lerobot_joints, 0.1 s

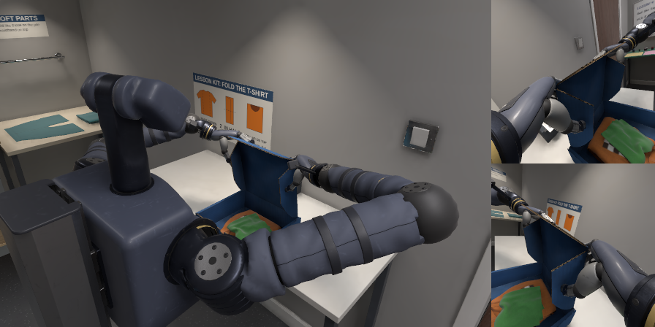R joints 119 44 -125 110 -13 2 143, 549 -23 1059, 7 61 -79, 72 52 47, 63, tips 15 8 124, 21 86 125, 4 86 125, -13 87 122, -27 87 110. L joints 65 63 -56 99 -56 45 161, 557 178 1059, 2 -63 -78, -68 56 -47, 64, tips 15 -7 124, 21 -86 126, 4 -86 125, -13 -87 122, -27 -87 110. Torso joints 646. Base. Camera -213 -516 1549, 67 59 -44, 67 -75 1
{"right_j1.pos": 118.8, "right_j2.pos": 43.7, "right_j3.pos": -125.1, "right_j4.pos": 109.7, "right_j5.pos": -13.0, "right_j6.pos": 1.8, "right_j7.pos": 143.3, "right_grip.pos": 66, "right_thumb_x.pos": 15.2, "right_thumb_y.pos": 7.8, "right_thumb_z.pos": 123.9, "right_index_x.pos": 20.7, "right_index_y.pos": 85.8, "right_index_z.pos": 125.5, "right_middle_x.pos": 4.0, "right_middle_y.pos": 86.3, "right_middle_z.pos": 125.3, "right_ring_x.pos": -12.6, "right_ring_y.pos": 86.7, "right_ring_z.pos": 121.8, "right_little_x.pos": -26.9, "right_little_y.pos": 86.9, "right_little_z.pos": 109.8, "left_j1.pos": 65.5, "left_j2.pos": 62.7, "left_j3.pos": -56.0, "left_j4.pos": 99.2, "left_j5.pos": -56.4, "left_j6.pos": 45.0, "left_j7.pos": 161.5, "left_grip.pos": 66, "left_thumb_x.pos": 15.1, "left_thumb_y.pos": -7.4, "left_thumb_z.pos": 124.5, "left_index_x.pos": 21.2, "left_index_y.pos": -86.0, "left_index_z.pos": 125.7, "left_middle_x.pos": 4.2, "left_middle_y.pos": -86.3, "left_middle_z.pos": 125.0, "left_ring_x.pos": -12.7, "left_ring_y.pos": -86.7, "left_ring_z.pos": 121.8, "left_little_x.pos": -27.1, "left_little_y.pos": -87.5, "left_little_z.pos": 109.7, "t1.pos": 646.2, "forward.pos": 0.0, "left.pos": 0.0, "turn_left.pos": 0.0}

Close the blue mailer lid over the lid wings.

{"right_j1.pos": 118.2, "right_j2.pos": 43.6, "right_j3.pos": -124.9, "right_j4.pos": 109.7, "right_j5.pos": -13.1, "right_j6.pos": 1.3, "right_j7.pos": 143.1, "right_grip.pos": 65, "right_thumb_x.pos": 18.0, "right_thumb_y.pos": 8.8, "right_thumb_z.pos": 124.9, "right_index_x.pos": 21.0, "right_index_y.pos": 86.2, "right_index_z.pos": 125.5, "right_middle_x.pos": 4.7, "right_middle_y.pos": 86.0, "right_middle_z.pos": 125.3, "right_ring_x.pos": -12.6, "right_ring_y.pos": 86.0, "right_ring_z.pos": 121.8, "right_little_x.pos": -27.6, "right_little_y.pos": 90.1, "right_little_z.pos": 108.6, "left_j1.pos": 65.2, "left_j2.pos": 62.7, "left_j3.pos": -56.1, "left_j4.pos": 99.3, "left_j5.pos": -56.4, "left_j6.pos": 44.7, "left_j7.pos": 161.4, "left_grip.pos": 63, "left_thumb_x.pos": 17.3, "left_thumb_y.pos": -9.6, "left_thumb_z.pos": 124.7, "left_index_x.pos": 21.2, "left_index_y.pos": -85.9, "left_index_z.pos": 125.8, "left_middle_x.pos": 4.2, "left_middle_y.pos": -86.1, "left_middle_z.pos": 125.0, "left_ring_x.pos": -12.7, "left_ring_y.pos": -86.1, "left_ring_z.pos": 121.8, "left_little_x.pos": -28.0, "left_little_y.pos": -90.7, "left_little_z.pos": 108.3, "t1.pos": 646.1, "forward.pos": 0.0, "left.pos": 0.0, "turn_left.pos": 0.0}
